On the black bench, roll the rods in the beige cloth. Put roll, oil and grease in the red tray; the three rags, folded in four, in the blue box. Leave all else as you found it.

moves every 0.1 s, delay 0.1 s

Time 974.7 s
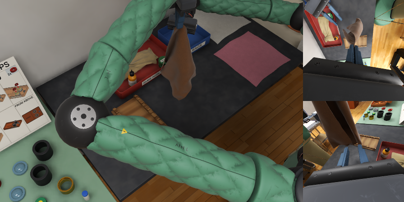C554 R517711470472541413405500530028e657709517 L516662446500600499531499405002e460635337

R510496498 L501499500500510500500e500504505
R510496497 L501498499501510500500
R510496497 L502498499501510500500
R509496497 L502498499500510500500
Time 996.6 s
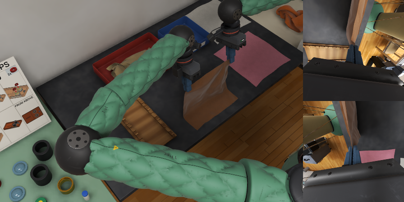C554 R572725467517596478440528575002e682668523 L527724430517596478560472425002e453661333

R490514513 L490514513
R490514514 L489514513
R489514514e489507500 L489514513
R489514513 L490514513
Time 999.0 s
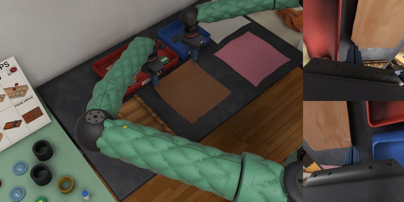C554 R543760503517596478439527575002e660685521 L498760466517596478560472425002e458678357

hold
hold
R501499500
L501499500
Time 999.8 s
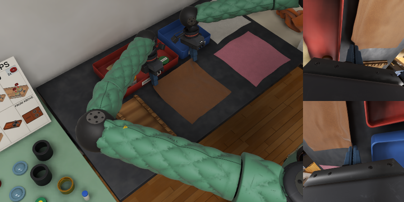C554 R543760503517596478440527575002e659685521 L498760466517596478560472425002e458679357

hold
R502497498 L502497498
R503495497501500501500 L503495497501500501500
R505491495503500503500 L505491495503500503500
R506488492505500504500 L507488492505500504500
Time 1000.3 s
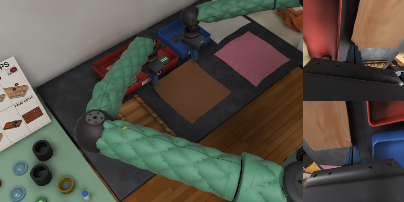C554 R544759502516597480439526575002e660685521 L498759466516597479561474425002e458679357

R508485490505500504500 L509485490505500504500
R509484489505500504500 L510484488505500504500e497493491
R510485488506500505500 L511484487506500505500e497492490
R510486487506500505500 L511486487506500505500e497492489
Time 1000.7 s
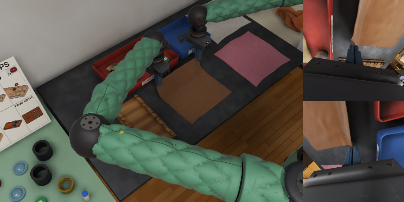C554 R547753498509599488438515577002e666681522 L502753461510599488562484423002e456675351

R512488487506501505500 L512488485506500504500
R512486486506500505500 L513486485506500504500
R513487485506500505500 L513488484506500505500
R513489485506500504500 L514489484506500505500
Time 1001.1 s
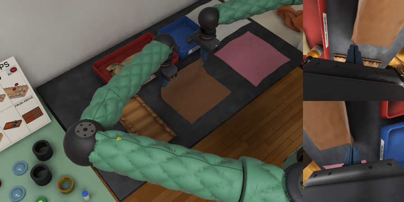C554 R552748492501600497437503578002e673678523 L507748455503600497563496422002e454671343

R513491484506500505500e507496500 L514491483506500505500
R513494484506500505500 L514494482506500505500
R513498484506500505500 L515498483506500506500
R514501484507500505500 L515501483507500506500
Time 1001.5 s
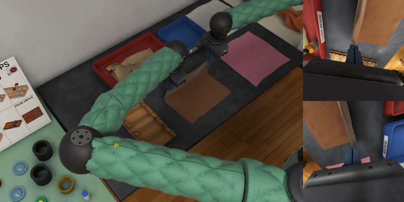C554 R558745486494600507438491578002e679675523 L513745447495600507562509422002e453668337

R514501484507500506500 L514501483507500505500
R513502483507500506500 L515501482506500505500
R513503484507500505500e505502501 L515503482506500506500e499503496
R513504485506500505500 L514504483507500505500e499502495
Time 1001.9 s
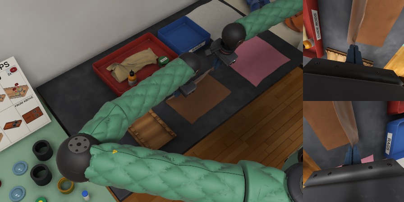C554 R564747478485597519439476576002e684676523 L520747439485597518561524424002e452669332

R512506486505500505500 L512506485506500505500
R510508487505500504500 L511508487505500504500
R509509488505500504500 L511509488505500504500
R509509489505500504500 L510509488505500504500
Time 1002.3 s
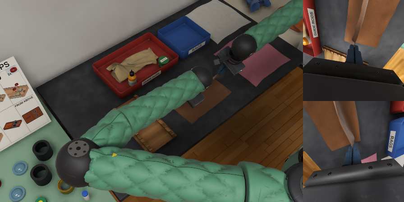C554 R568750473479594526441467574002e686677523 L524750434480594526559533427002e452670330

R510510489505500504500 L510510488505500504500
R509510489505500504500 L510510488505500504500
R509510489505500504500 L510509488504500504500
R509510489505500503500 L509509489504500504500
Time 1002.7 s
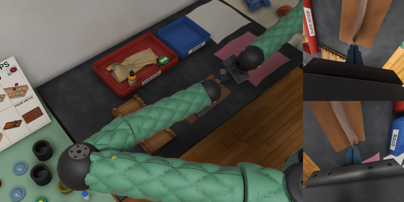C554 R572755468473591532443458571002e687682523 L529754429474591533557542429002e452675329

R507508491504500503500 L509509490503500503500
R506507492 L507508492503500502500
R506508493502500502500e499506500 L507508492503500502500
R507508493503500502500 L507508492502500502500e501508504
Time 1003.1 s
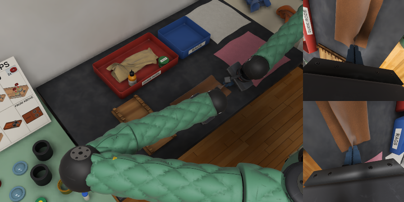C554 R575759465470588537445453569002e686686522 L532759425470588537555547432002e452680330

R506507493 L506507493502500502500e501504505
R506508493502500501500 L506507493502500502500e501506504
R505508494502500502500 L506508493502500502500
R505506495502500502500 L505506494
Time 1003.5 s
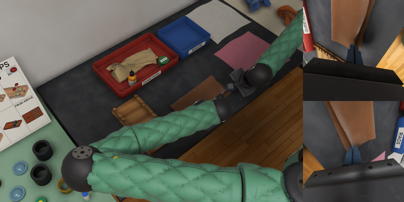C554 R577763462468586540446449567002e685689522 L534763422468586540554551433002e452682331

R504503496 L504503495501500501500
R502501497 L502501497
R501500498 L501500499
L501500499
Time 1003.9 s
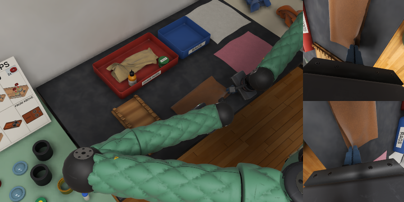C554 R578765461467585541447447566002e685691522 L535764420467585541553553434002e452685332

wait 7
L501498499
R502499500
R503499500 L502499499
R503499500 L504499499
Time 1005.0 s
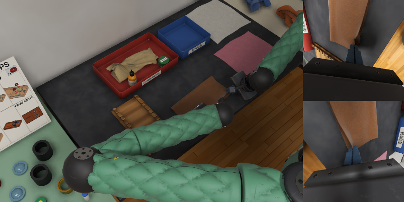C554 R578765461467585541447447566002e686691522 L535764420467585541553552434002e452685332

R503499500 L505499500
R504499501 L505499500
R504499501 L504499500
R503499500 L504499500
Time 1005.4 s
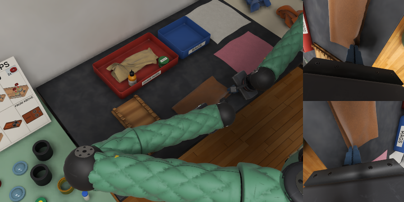C554 R579765461467585541447447566002e687691522 L537765420467585541553552434002e453686334

hold
R502499500
hold
R501498499
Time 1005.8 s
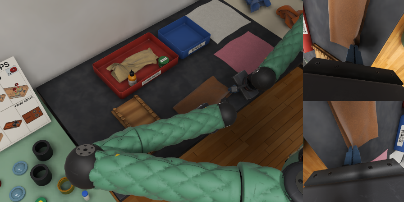C554 R580765462467585541447447566002e688691522 L538765421467585541553552434002e453686335

hold
hold
R501499499501500500514 L502498499500500500514
R501498499 L502497499
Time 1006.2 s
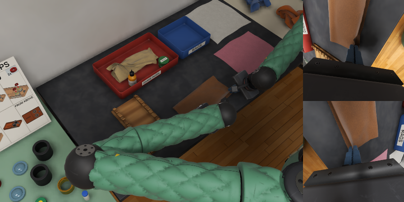C554 R580765462467585541447447566002e689691522 L538765421467585541553552434002e453686335

R501497498 L502496499
R502497498 L502496498
hold
R501497498 L501498499
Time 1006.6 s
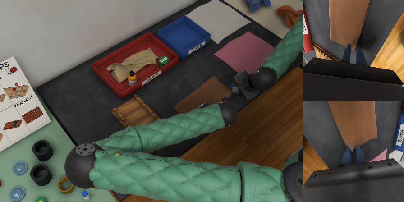C554 R581764461467585542447447566016e688691522 L538764420467585541553552434016e453686335

hold
hold
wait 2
R501497499499500500508 L501498499500500500510
R502496498
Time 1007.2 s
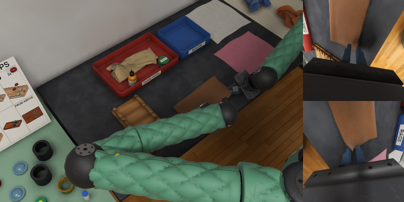C554 R581764461467585542447447566016e688691522 L538763420467585541553552434016e453686335

hold
hold
hold
R501498499
hold
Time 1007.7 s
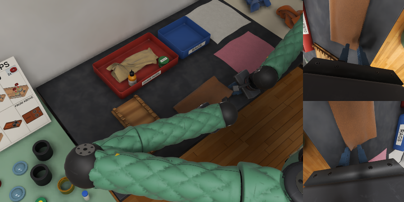C554 R581763461467585541447448566024e689690522 L538763420467585541553552434026e453686335

hold
hold
R502499500 L500497500500499499500
R504499500 L499495501499499498500
R506498501499500499500 L498493501497498496500
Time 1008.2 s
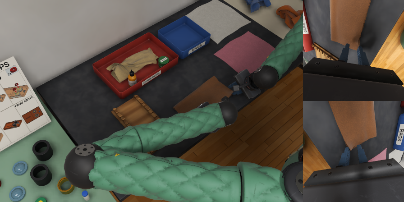C554 R582763461467585541447448566024e689690522 L538763420468586540555552434026e453685335

R509497502 L497490501495496494500
R511496505499500499500 L496488502494495492500
R513495508498500498500 L496487503494493491500
R513492516496500497500 L495490502496489491500
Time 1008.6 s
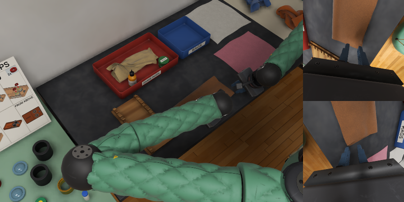C554 R586761463469587539446450568024e697688521 L536758422475592530565539435026e452681331

R511488523495500496500e531482497 L495492501498486492500e499498494
R511486527495500496500e531480496 L495494501498485493500e500497497
R511486527494500495500 L495494501498485493500
R511486528494500495500 L495494501499485493500
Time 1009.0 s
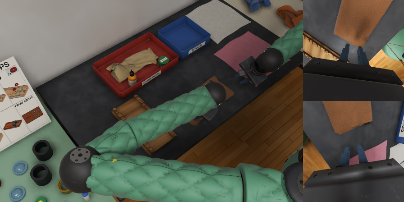C554 R591757473474591533443458571024e708682520 L534756422480595523580530448026e452680330

R510486528495500496500 L495494501499485493500
R510487527495500496500 L495494501499485493500
R510486528494500495500 L495494501499484493500
R510486527494500495500 L496494501499485493500
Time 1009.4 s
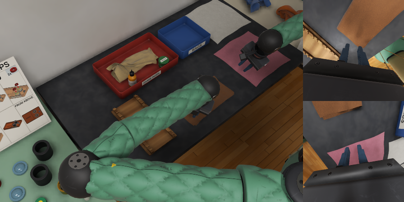C554 R595752486480595524440469574024e721677517 L532754423486597517593519468026e451681327

R510486527495500495500e512489496 L496495500498485493500
R511488530495500496500 L495496501498484494500
R511492533496500496500 L495497501499484495500
R512497535496500496500 L497499501499485496500
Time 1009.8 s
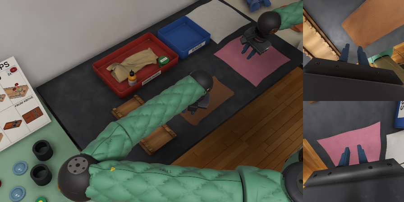C554 R600747501487598515438480576024e730672513 L530752424492599511599509494026e451682324

R512498538496500496500 L497500502499484496500e500503502
R512500539496500497500 L497501502499484496500
R511500539497501497500 L497500502499485497500
R512500539497501497500 L497500501499485497500
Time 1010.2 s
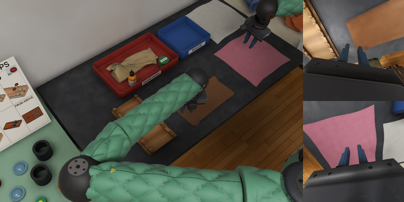C554 R606747519492599509438488577024e735673511 L528752426495600508598503517026e451683324

R511500538497500497500e497498501 L497501501499484497500
R511500537497500496500e493497503 L497501501499484497500e501503504
R511499539496500496500e491501504 L497500502498484496500
R511500537496500497500e491499504 L497500502499485496500
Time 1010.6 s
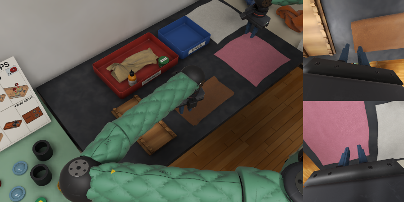C554 R610747534497600504437495578024e736672511 L527753427498600505593500538026e451685324

R512501537497500497500 L498502501499485497500
R510498534498500497500 L498500501499486498500
R509499528498500497500 L498500501499488498500
R506499520498500498500 L498500500499492498500
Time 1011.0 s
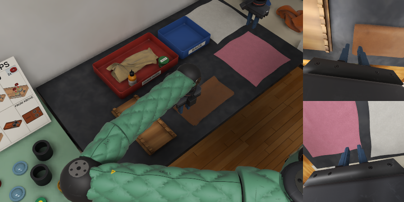C554 R615748550501600498437502578024e734672512 L526754428502600503582497558026e451686324

R504499511 L499499499500495498500
R502498504 L500499499
hold
hold
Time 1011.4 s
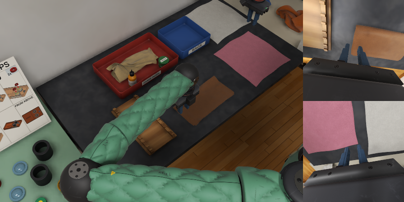C554 R617749555503600496437504578024e733673512 L526754428504600503578495563026e451687324

hold
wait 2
R499498499
R498498498 L499499498
hold
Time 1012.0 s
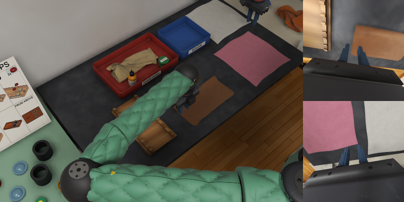C554 R616749555503600496437504578024e732673512 L526754428504600503578495563026e451687324

hold
hold
L501500499
L501502500
L502506500
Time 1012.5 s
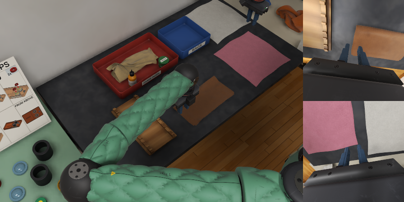C554 R616749555503600497437504578024e732673512 L526754428504600503578495563026e451687324

L503510500
L504513501501500499500
L504513501
L504512500e501507506
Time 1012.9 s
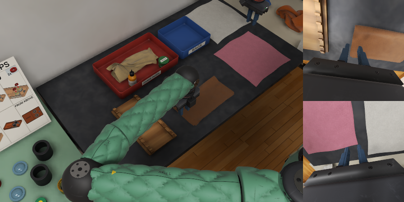C554 R616749555503600496437504578024e732673512 L527760429504600504578494563026e452690325

L503510499e501504506
L501508499
L500508499
L500506499
